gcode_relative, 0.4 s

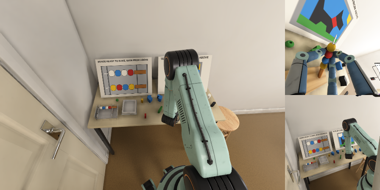R 386 -343 863, 45 -87 -22, -78 -50 37, 10, tips 0 -28 146, 6 2 147, -5 2 146. Base. Camera 42 173 1519, 58 -31 -75, -47 -88 0

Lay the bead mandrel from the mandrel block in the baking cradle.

G91 G1 X18.3 Y-0.4 Z-13.9 A2.1 B15.6 C4.7 S15.3
